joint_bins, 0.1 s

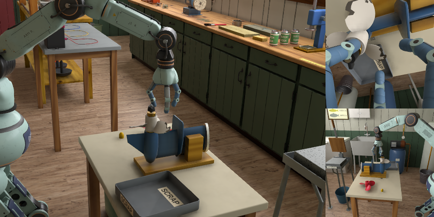R joints 18 40 67 3 66 17, 583 -190 258, 1 0 -100, 81 -59 1, 68, tips 0 -42 147, 37 21 147, -36 21 146. Torso joints 283. Base. Camera 217 -1551 796, 24 90 -36, 97 -24 3

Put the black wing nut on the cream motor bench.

131 123 137 129 124 124 123 128 128 128 128 128 128 128 128 128 128 128 128 128
